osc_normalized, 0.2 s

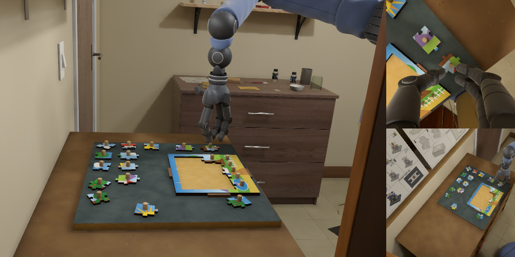R 578 -318 73, 0 0 -100, -70 -71 0, 22, tips 0 -23 177, 15 21 178, -15 21 178. Base. Camera 784 989 510, -10 -95 -30, -99 8 7

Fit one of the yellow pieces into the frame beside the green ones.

[0.003, -0.002, -0.015, 0.000, 0.000, 0.000, 0.70, 0.000, 0.000, 0.000, 0.000, 0.000, 0.000, 0.000, 0.000, 0.000, 0.000, 0.000, 0.000]
